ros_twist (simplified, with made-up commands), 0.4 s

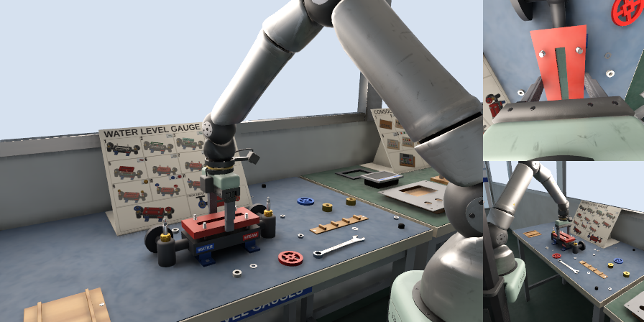R 467 -294 925, 0 0 -100, -60 80 0, 78. Camera 321 472 1262, 12 -96 -24, -99 -12 0

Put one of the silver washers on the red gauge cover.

twist: {linear: {x: -0.001, y: 0.000, z: -0.003}, angular: {x: 0.00, y: 0.00, z: -0.01}}
gripper: {position: 0.092}
